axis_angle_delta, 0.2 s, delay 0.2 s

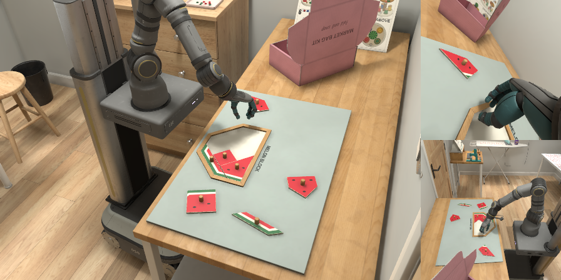R 415 52 62, 0 2 -100, 75 66 2, 22, tips 13 22 105, 18 56 105, 3 56 106. Base. Camera 916 -922 884, -42 64 -65, 86 51 -5

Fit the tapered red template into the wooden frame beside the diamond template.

position: -1.1 9.5 -0.6; rotation: -0.03 0.03 -1.00 20.5; gripper: 2.2; thumb: 0.0 0.0 0.0; index: 0.0 0.0 0.0; middle: 0.0 -0.1 0.0
base: 0.0 0.0 0.0
